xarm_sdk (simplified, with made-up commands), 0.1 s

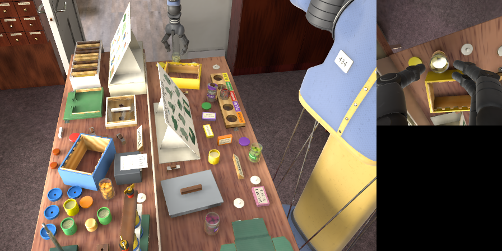R 270 -1073 899, -1 0 -100, -80 60 0, 64, tips 0 -44 176, 15 42 178, -15 43 178. Base. Camera 856 487 1956, -27 -64 -72, -92 39 0
arm.set_servo_cartesian([270.4, -1072.7, 898.8, 179.8, -0.5, -126.7])
arm.set_gripper_position(358)
arm.move_thumb(0.0, -44.2, 176.2)
arm.move_index(15.2, 42.3, 177.7)
arm.move_middle(-15.2, 42.7, 177.7)
base.move(0.0, 0.0, 0.0)

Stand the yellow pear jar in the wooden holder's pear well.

arm.set_servo_cartesian([272.0, -1074.9, 878.2, 179.9, -0.7, -126.9])
arm.set_gripper_position(359)
arm.move_thumb(0.0, -44.5, 176.2)
arm.move_index(15.2, 42.7, 177.8)
arm.move_middle(-15.2, 43.0, 177.7)
base.move(0.0, 0.1, 0.0)
